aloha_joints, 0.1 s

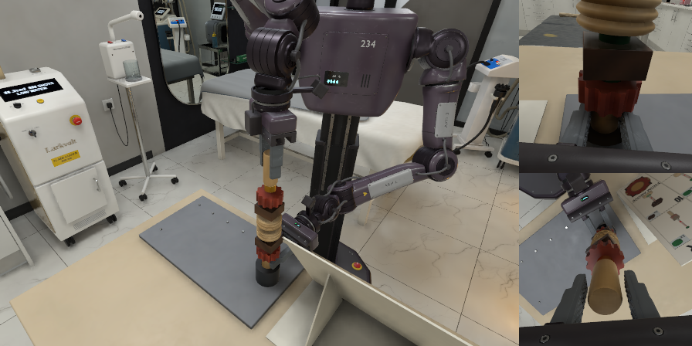R joints 137 18 -133 92 -63 43 -148, 524 -131 1141, 0 0 -100, 82 57 0, 40. L joints 16 13 -69 83 28 -11 -156, 522 -129 879, 82 -53 -21, -55 -84 0, 29. Torso joints 787. Base. Camera 1015 -24 1448, -81 -21 -54, -26 97 1
[0.282, 0.219, -1.199, 1.448, 0.485, -0.195, -2.731, 0.26, 2.383, 0.319, -2.325, 1.606, -1.103, 0.745, -2.584, 0.36, 0.787, 0.000, 0.000, 0.000]

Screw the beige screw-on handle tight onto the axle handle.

[0.281, 0.221, -1.199, 1.452, 0.487, -0.196, -2.732, 0.00, 2.397, 0.309, -2.347, 1.611, -1.076, 0.759, -2.709, 0.18, 0.787, 0.000, 0.000, 0.000]
